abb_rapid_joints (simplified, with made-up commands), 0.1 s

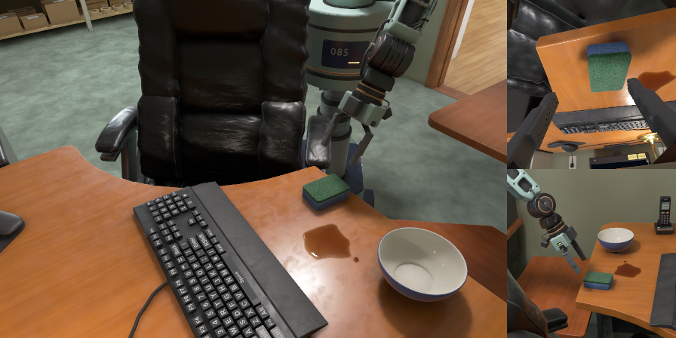R joints -31 63 -33 96 16 12 47, 663 -13 97, 33 -37 -87, 71 70 -3, 80. Torso joints 209. Camera 1402 -77 624, -77 -14 -63, -16 99 -3
MoveAbsJ [-30.5,63.4,-33.4,96.4,16.1,11.8,47.4], v10, fine, tool0;
g_MoveTo 80.0;
Set_torso [209.0];

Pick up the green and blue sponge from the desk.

MoveAbsJ [-36.8,70.0,-39.0,91.1,20.1,15.1,55.6], v300, fine, tool0;
